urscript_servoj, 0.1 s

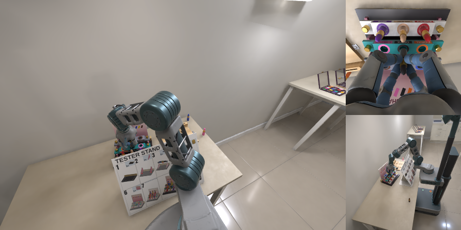R joints 12 -48 16 111 15 42 -7, 587 146 136, 26 -5 -96, 82 53 19, 12, tips 0 -15 157, 16 0 157, 0 15 157, -15 0 157. Torso joints 574. Base. Camera 17 126 757, 70 -33 -63, -43 -90 0
servoj([0.2081, -0.8436, 0.2728, 1.9341, 0.2690, 0.7370, -0.1216])
rq_move(236)
set_thumb([0.000, -0.015, 0.157])
set_index([0.016, 0.000, 0.157])
set_middle([0.000, 0.015, 0.157])
set_ring([-0.015, 0.000, 0.157])
set_torso([0.574])
set_base([0.000, 0.000, 0.0000])

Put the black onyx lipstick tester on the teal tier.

servoj([0.2153, -0.8402, 0.2836, 1.9408, 0.2461, 0.7176, -0.1105])
rq_move(255)
set_thumb([0.000, -0.009, 0.154])
set_index([0.005, 0.000, 0.151])
set_middle([0.000, 0.004, 0.151])
set_ring([-0.004, 0.000, 0.151])
set_base([0.000, 0.000, -0.0001])
